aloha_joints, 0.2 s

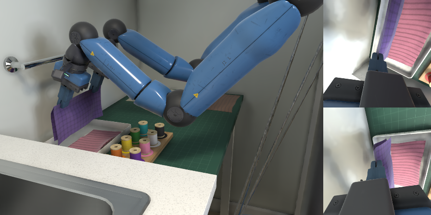R joints -26 41 85 -14 -101 115, 673 12 173, 46 -4 -88, -88 8 -47, 2. L joints -3 35 96 1 -103 -91, 687 177 173, 47 -4 -88, -88 7 -47, 2. Torso joints 583. Base. Camera 180 846 437, 26 -90 -35, -96 -27 -3
[-0.058, 0.612, 1.671, 0.016, -1.795, -1.590, 0.02, -0.453, 0.709, 1.484, -0.251, -1.763, 2.009, 0.02, 0.583, 0.000, 0.000, 0.000]

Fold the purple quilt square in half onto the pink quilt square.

[-0.018, 0.628, 1.609, 0.033, -1.746, -1.623, 0.00, -0.474, 0.750, 1.373, -0.255, -1.696, 2.044, 0.00, 0.583, 0.000, 0.000, 0.000]
